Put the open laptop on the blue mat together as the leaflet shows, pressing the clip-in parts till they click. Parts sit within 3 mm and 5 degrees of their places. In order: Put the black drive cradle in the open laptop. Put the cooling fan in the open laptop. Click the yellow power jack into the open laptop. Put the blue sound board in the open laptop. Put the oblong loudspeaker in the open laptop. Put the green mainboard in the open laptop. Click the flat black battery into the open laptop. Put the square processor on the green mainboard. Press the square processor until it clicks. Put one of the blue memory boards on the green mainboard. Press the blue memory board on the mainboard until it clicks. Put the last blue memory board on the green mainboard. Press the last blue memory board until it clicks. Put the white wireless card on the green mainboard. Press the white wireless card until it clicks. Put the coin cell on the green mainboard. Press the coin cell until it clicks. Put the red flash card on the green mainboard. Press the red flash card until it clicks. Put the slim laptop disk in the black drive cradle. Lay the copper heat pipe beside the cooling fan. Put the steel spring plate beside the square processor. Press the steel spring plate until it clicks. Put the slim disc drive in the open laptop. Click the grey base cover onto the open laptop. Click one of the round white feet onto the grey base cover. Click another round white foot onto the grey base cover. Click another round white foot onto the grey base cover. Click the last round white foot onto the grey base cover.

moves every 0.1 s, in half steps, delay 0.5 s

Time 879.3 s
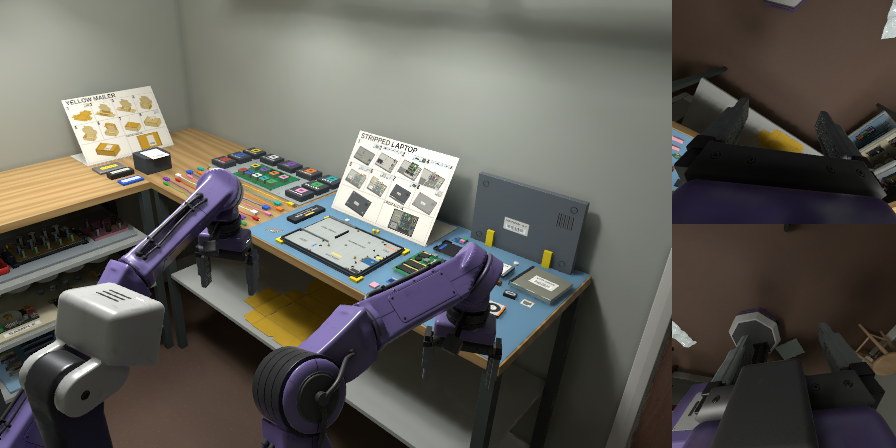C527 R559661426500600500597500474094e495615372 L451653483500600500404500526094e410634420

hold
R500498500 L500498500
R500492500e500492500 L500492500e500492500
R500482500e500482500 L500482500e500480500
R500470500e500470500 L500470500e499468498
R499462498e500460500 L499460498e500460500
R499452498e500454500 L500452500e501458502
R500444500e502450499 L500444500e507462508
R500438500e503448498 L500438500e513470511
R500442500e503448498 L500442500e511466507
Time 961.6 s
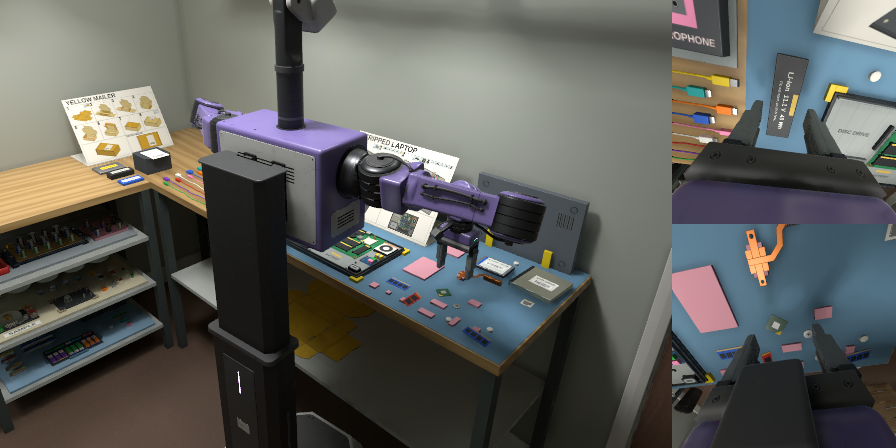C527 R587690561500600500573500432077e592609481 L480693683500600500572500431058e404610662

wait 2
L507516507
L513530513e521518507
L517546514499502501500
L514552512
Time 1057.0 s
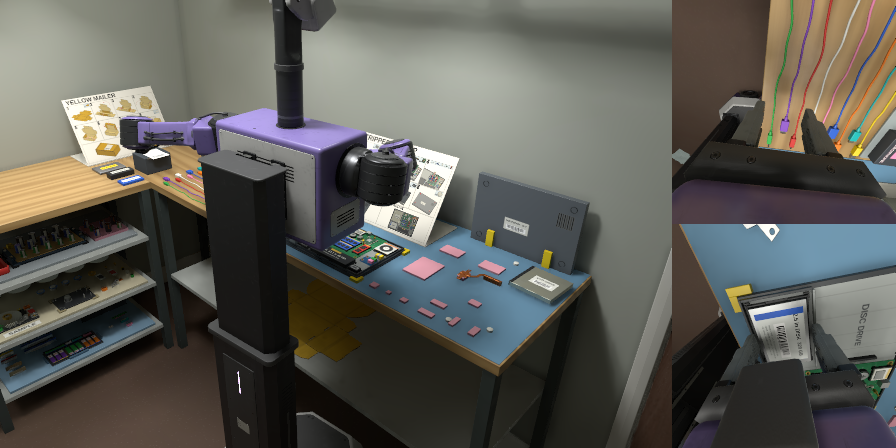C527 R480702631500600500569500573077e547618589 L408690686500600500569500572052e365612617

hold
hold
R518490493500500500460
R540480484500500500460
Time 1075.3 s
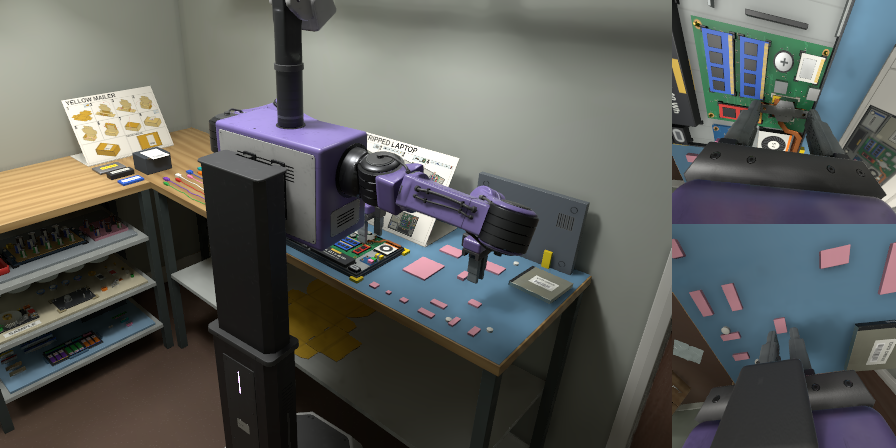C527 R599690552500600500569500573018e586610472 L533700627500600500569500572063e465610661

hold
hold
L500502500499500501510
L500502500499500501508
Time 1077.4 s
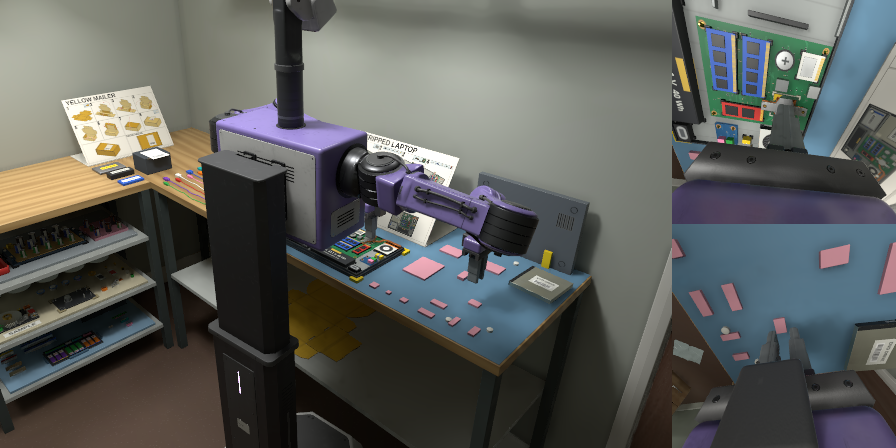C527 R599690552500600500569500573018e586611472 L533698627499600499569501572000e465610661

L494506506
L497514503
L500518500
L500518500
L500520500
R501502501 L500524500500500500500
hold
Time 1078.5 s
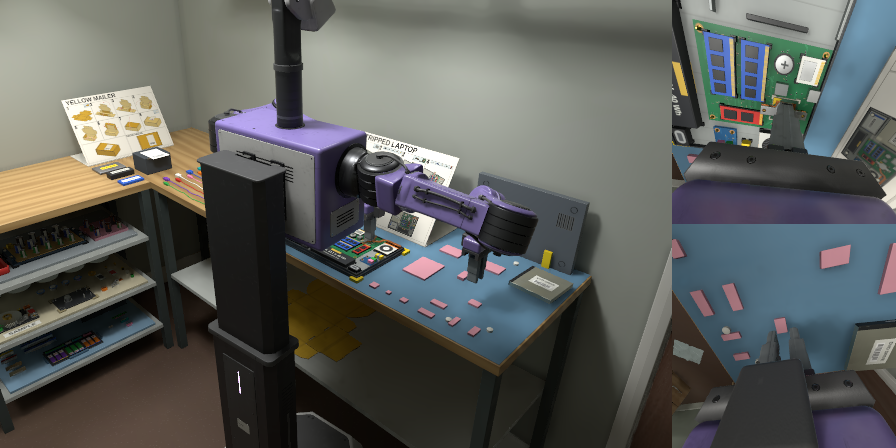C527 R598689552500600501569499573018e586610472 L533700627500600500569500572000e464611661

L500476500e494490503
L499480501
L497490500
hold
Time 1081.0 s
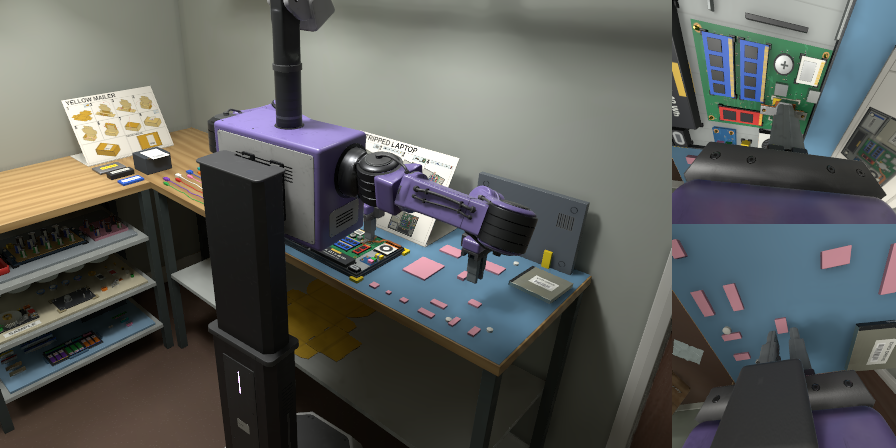C527 R598689552500600501569499573018e586610473 L533700627501600500569499572000e464611661

L499502499
L499492499
L499484499
L499482499
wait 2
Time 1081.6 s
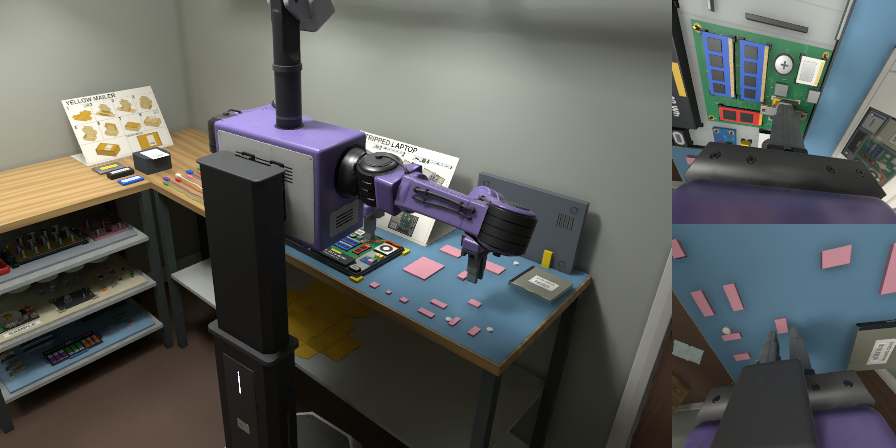C527 R599690552500600500569500573018e586611472 L533700627500600500569500572000e464611661

hold
hold
hold
L500484500
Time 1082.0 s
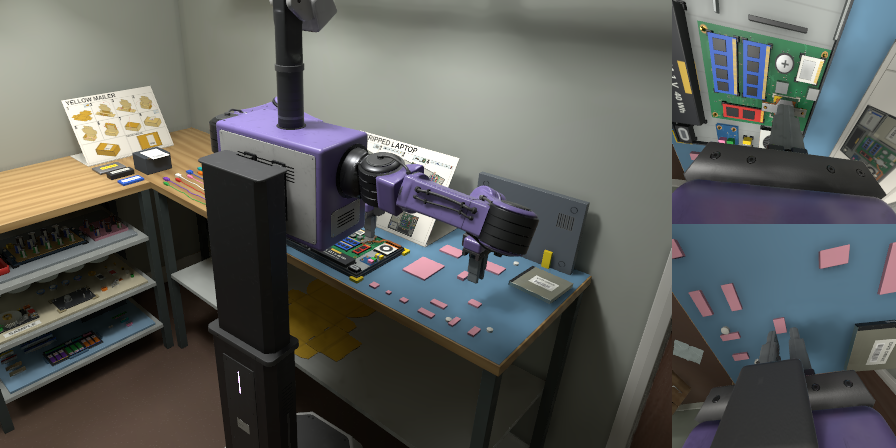C527 R599690552500600500569500572018e586611472 L533698627500600500569501572000e464609662

L500468500e494490503
L500458500e491480506
L500462500501500499500e490482504
L500474500e494486503
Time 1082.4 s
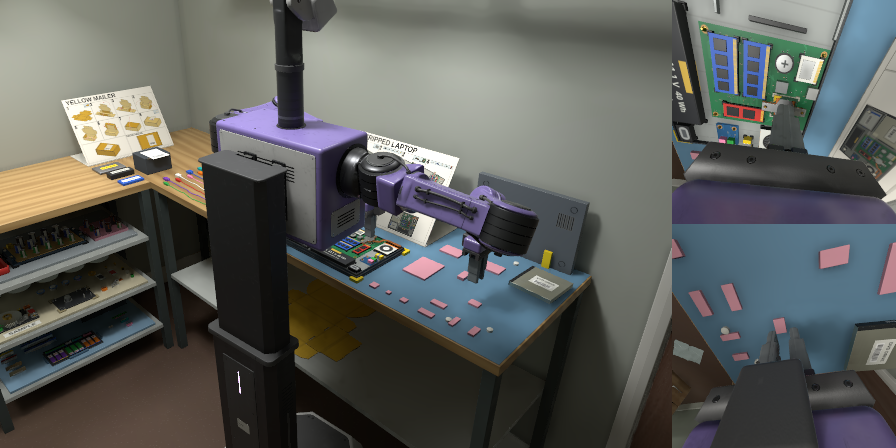C527 R599690552500600500569500573018e586611472 L533697627500600499569501572000e464609662

Le500494500
hold
hold
hold
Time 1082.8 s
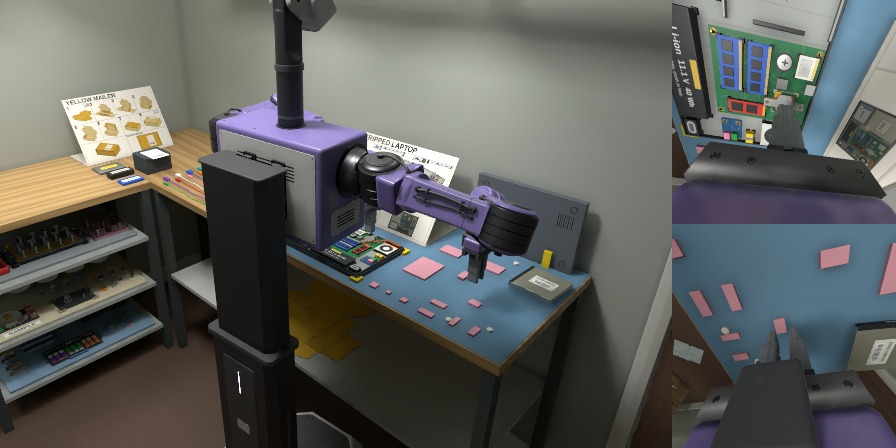C527 R599690552500600500569500573018e586611472 L533691627500600500569500572000e463606662

B499500499
B495500492
B487500479
B477501463
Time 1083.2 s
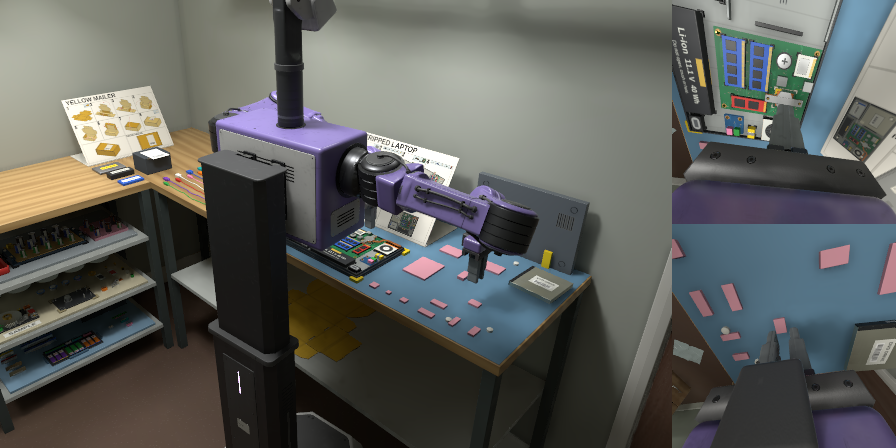C527 R599690552500600500569500573018e586610472 L533690627500600500569500572000e462605662

R497498492 L499496493 B467501449
B460502438
R497498492 B455503430
B451503424
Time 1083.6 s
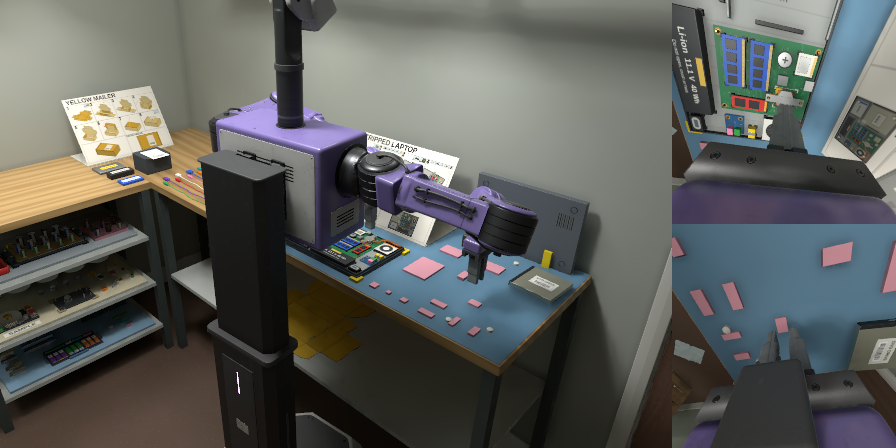C527 R598690550500600500570500572018e585610471 L533690626500600500570500571000e463605662

L500500500 B450503424
B451503425
B454503428
B459503438
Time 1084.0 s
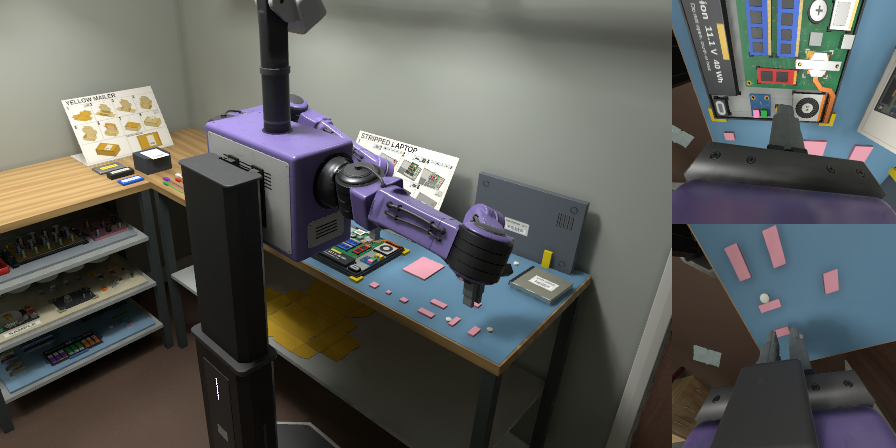C527 R588690520500600500580500560018e567610448 L536690605500600500580500560000e470605653

B466502449
L501502504 B475501463
R504500508 L502504507 B485501478
B496501491
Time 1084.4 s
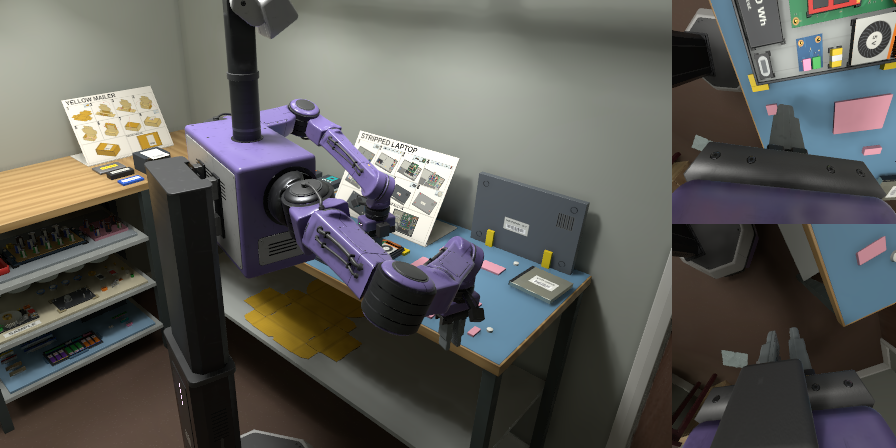C527 R566690480500600500591500542018e529610415 L533690575500600500591500541000e480605636

L504502507 B508501499
R505502504 B520501501
B533501499
B544500497
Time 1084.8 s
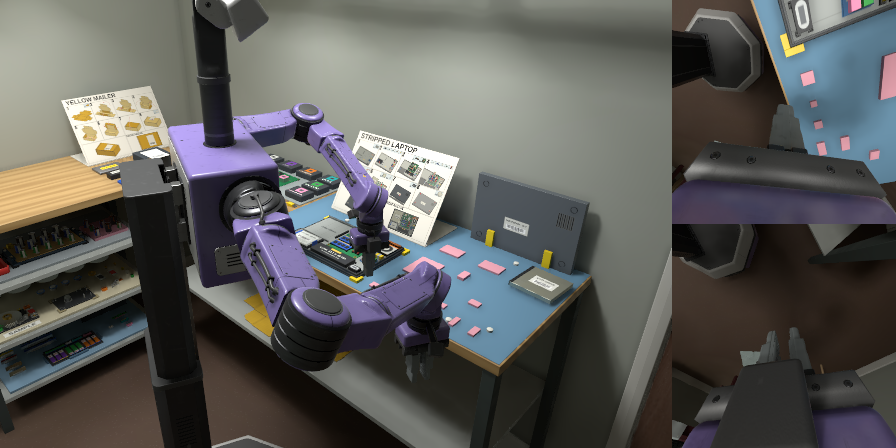C527 R547689458501600501596499529018e498610397 L527689556501600500596499529000e484605623

B554500496
B561500496
B566500498
L502502501 B568500498
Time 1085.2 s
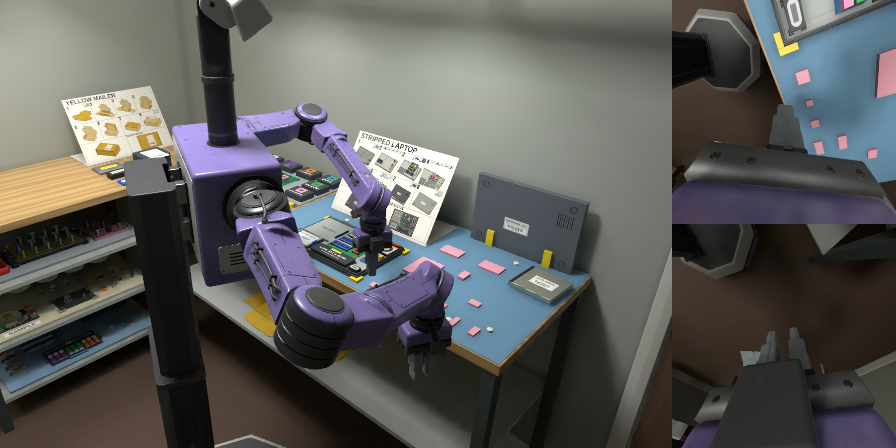C527 R551689460501600500596499529018e499610397 L531689558501600500596499528000e487605623

B568500498
B565500498
B559500499
B550500499
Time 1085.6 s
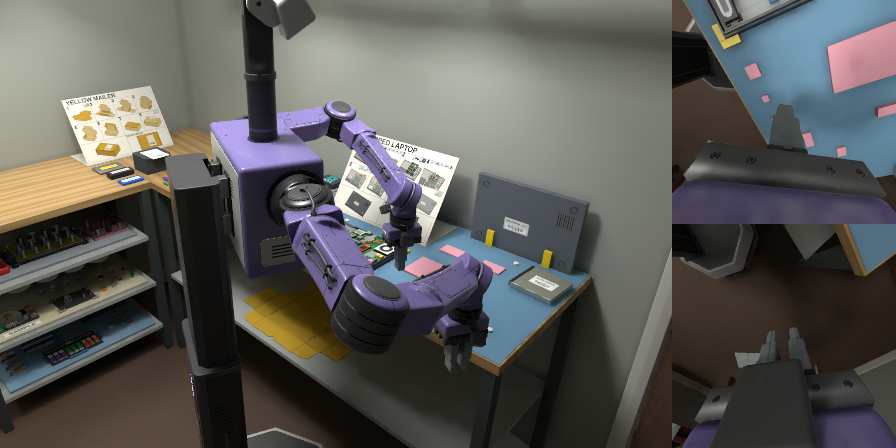C527 R573690468500600500596500528018e518610404 L553690566500600500596500528000e507605631

B540500499
B529500499
B516500500
hold
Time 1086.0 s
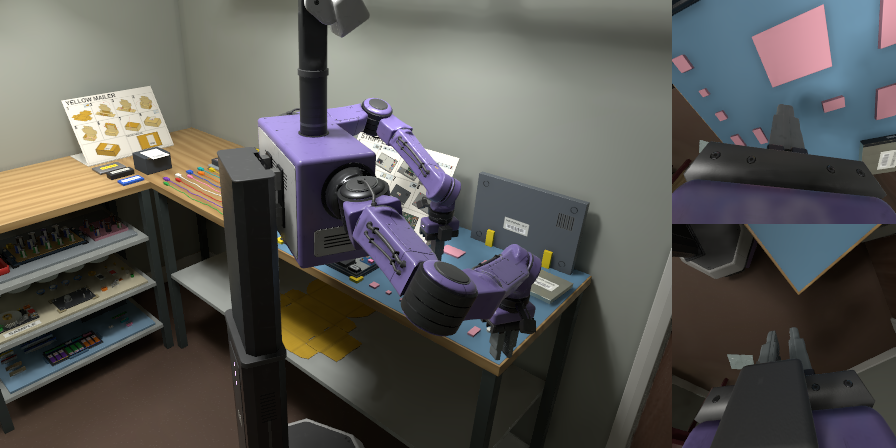C527 R601690479500600500596500528018e549610417 L582690577500600500596500527000e539605643

hold
hold
hold
hold
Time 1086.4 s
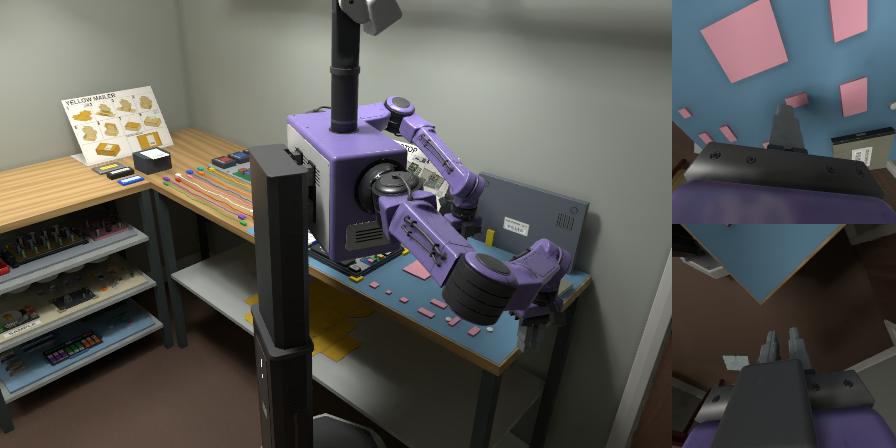C527 R613690483500600500596500527018e561610421 L595690582500600500596500527000e551605647

hold
hold
hold
hold
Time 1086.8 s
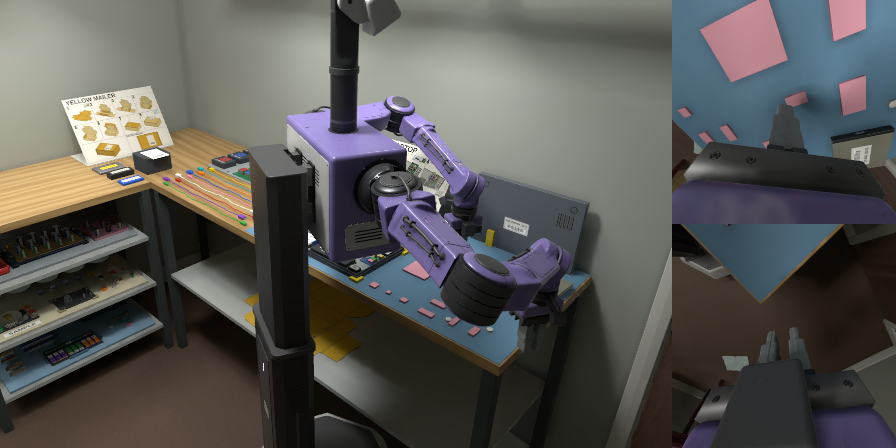C527 R612689482500600500596499527018e560610421 L593690581501600500596499527000e551605647

hold
hold
R515500521500506500482 L518502501500482500500
R532502544500514500500 L537502502499462502500
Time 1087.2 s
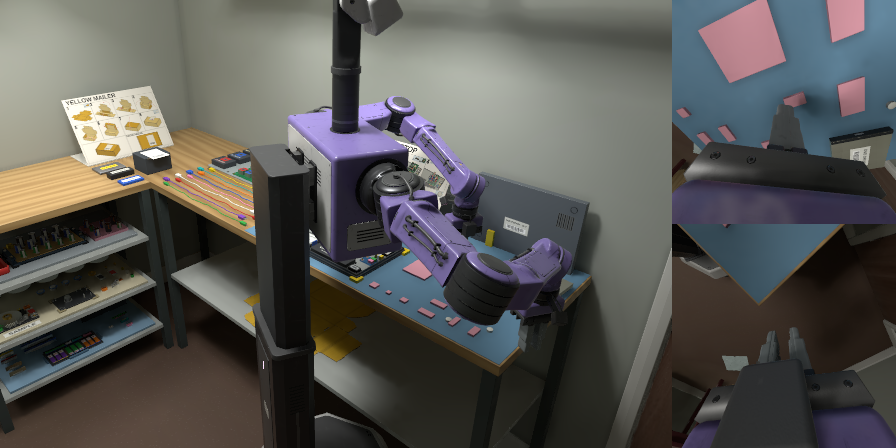C527 R613690483500600500596500528018e561610421 L594690582500600500596500527000e551605648

R556504575499528502500 L557504503499438502500e517500476
R571506596499538502500 L567506506499422502500e521502468
R582504609499548502500 L569506504498412501500e519500470
R582504616499554502500 L565504505498408501500e519498468
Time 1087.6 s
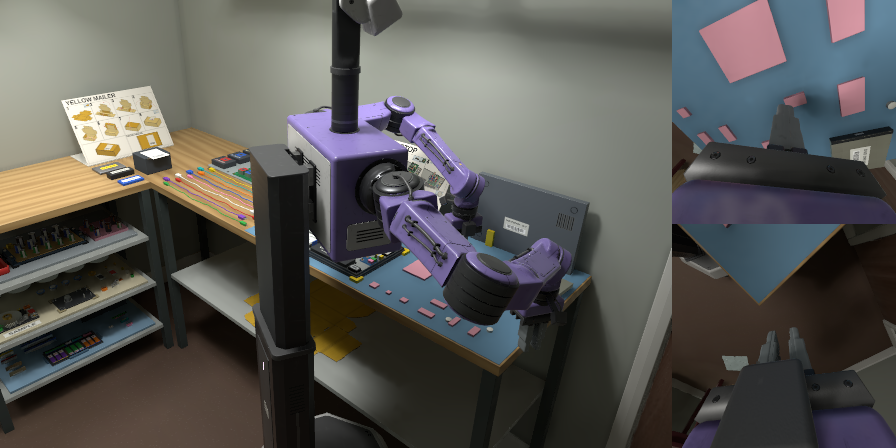C527 R613690483500600500596500527018e561610421 L594690582500600500596500528000e551605648

R582502616501558502500 L559502504498406501500e517500469
R582504616501560502500 L557504503498406499500
R584504616502562501500 L557504503498406499500
R586504617502562501500e566504624 L559504504498408499500
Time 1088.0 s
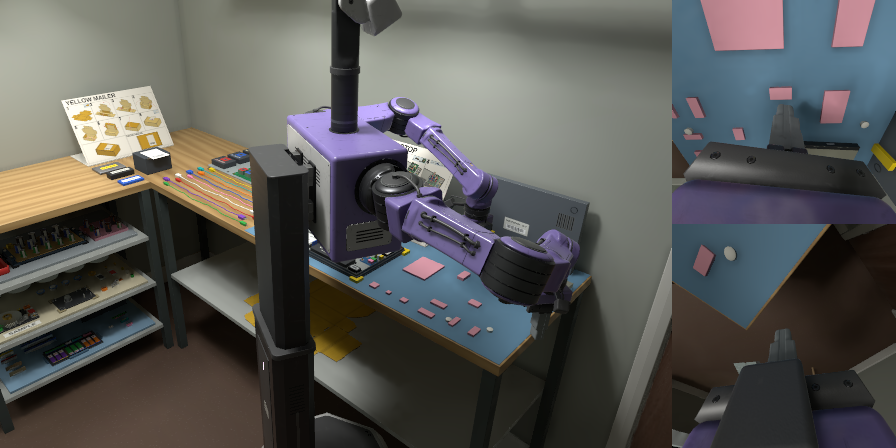C527 R622691496499600500599501510000e577607429 L603691582499600500579501562000e554605643

R584504616502562501500 L561504504498408499500
R582504616504558501500 L562504502498408499500e515510461
R581504613502552501500 L565504503498408499500
R579504606502546501500 L565504503496412499500
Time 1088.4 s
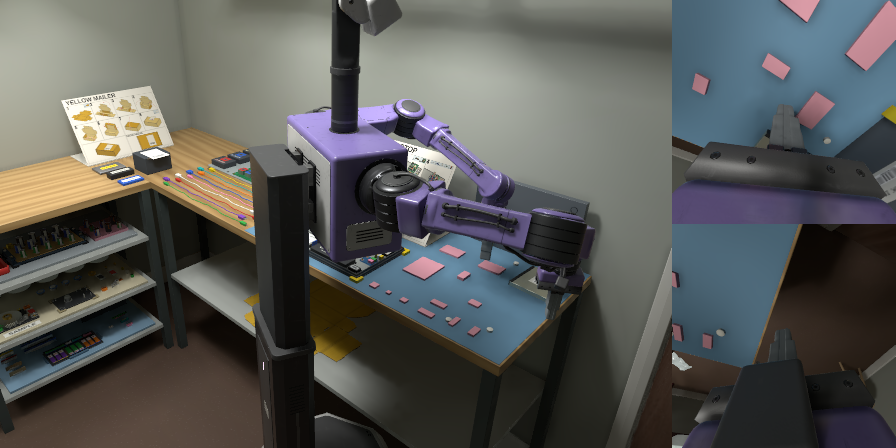C527 R639691519497600500595503470000e600602454 L616692583499600498525503597000e558604636

R566502591502536499500 L563504505499426498500
R550502568502524499500 L551502504499444498500
R529502537502512499500 L531502500501468498500
R513500514 L515498500501486498500
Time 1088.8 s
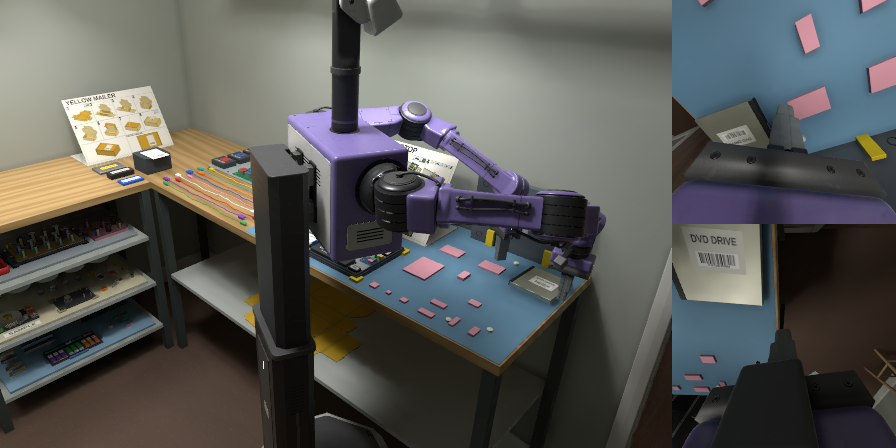C527 R652692537496600502581504442000e607604471 L625692583500600496475504597000e561605630

hold
hold
hold
hold
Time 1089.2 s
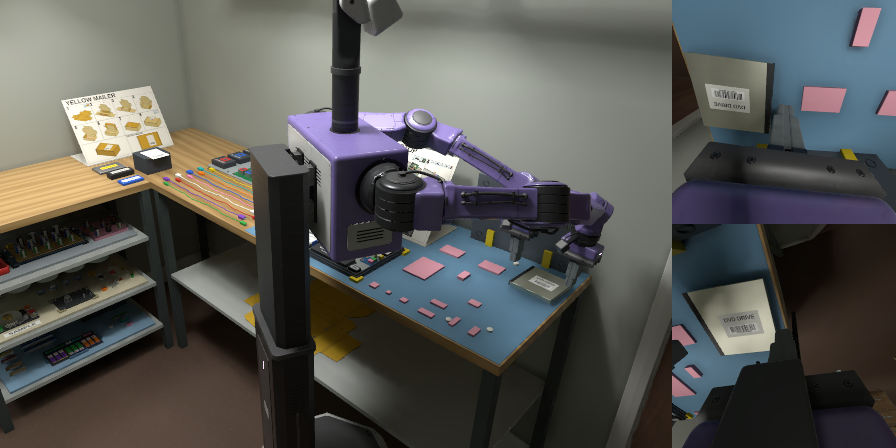C527 R664693554496600504567505426000e610609496 L637693584503600496435505576000e564608619

hold
hold
hold
hold
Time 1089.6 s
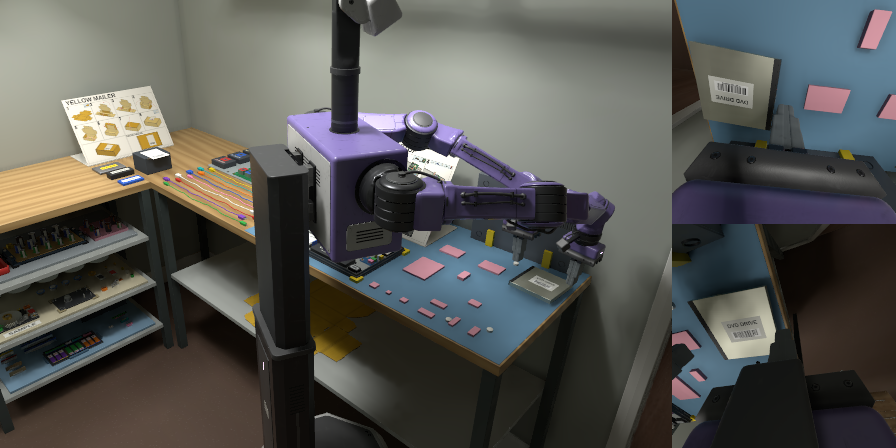C527 R664693554496600504567505426000e609609496 L637693584503600496434505575000e564608619

R499514502 L501516498
R499530504 L502530499
R498544506 L503544497498498499500
R499546504 L502546499
R499542502 L502542501
R498532501e495526509 L501532498e499530489
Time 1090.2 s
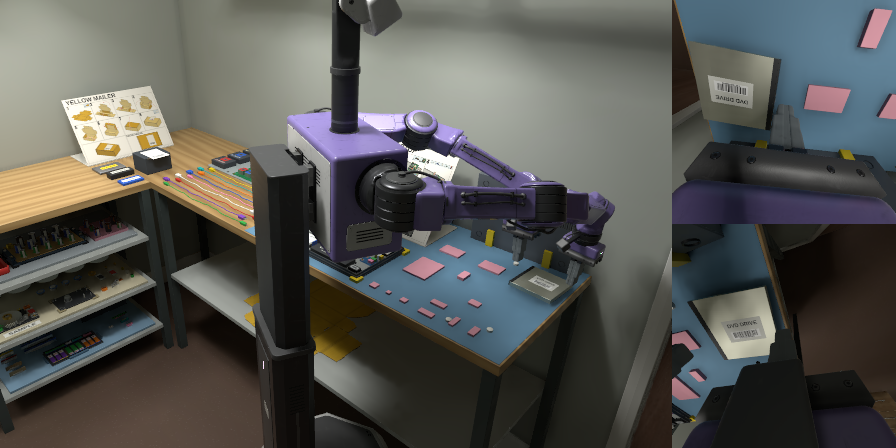C527 R664693554497600504567505426000e610609496 L637693584503600496434505575000e564608619

R494518507 L504518493
R489506511 L509508490
R488500515 L512502487
R488500513 L512500487
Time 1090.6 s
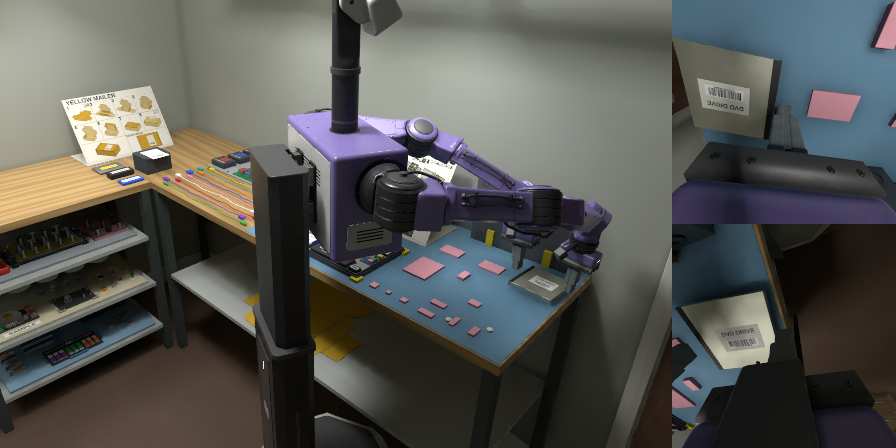C527 R664700554496600504567505426000e609613499 L637700584503600496433506574000e564613616

R491500512500500500500
R490500514 L508500488
hold
hold
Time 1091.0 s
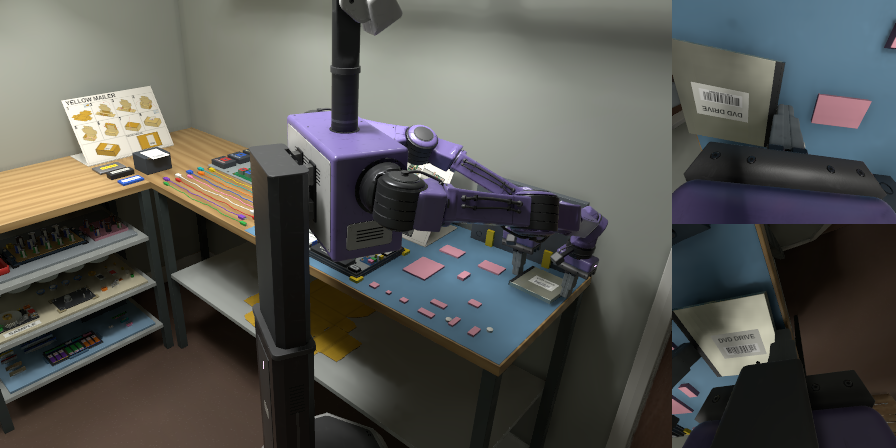C527 R663704556497600504567505426000e608616500 L639704583503600496433505574000e564618612

R488476513 L505476489
R483456516 L501454490
R457442521503502503500 L478438498497502497500
R423446525503506503500e510452457 L447444504497506497500
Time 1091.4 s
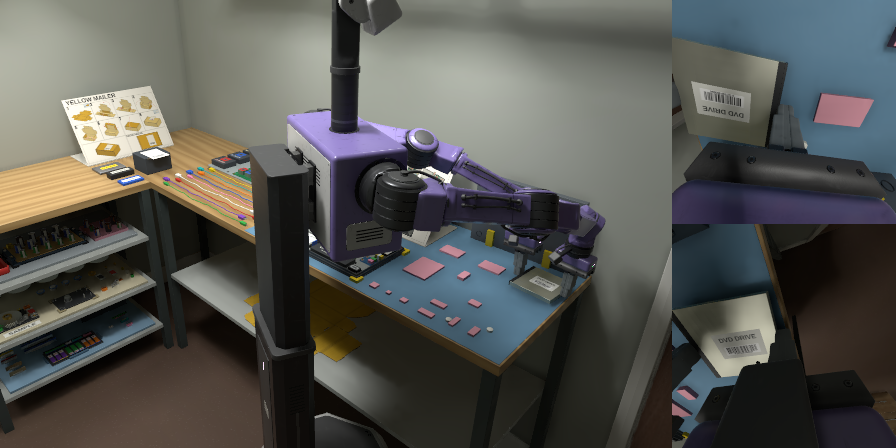C527 R663704555498600502566503425000e608616500 L639704583502600497433504574000e564619610

R394460531505510505500e504450454 L420458513497510497500e477426606
R379474533505512505500e501456459 L408472516497512497500
R375488532505512505500e499458473 L404484517494514498500
R375494532503512505500e498464485 L405490515494514498500
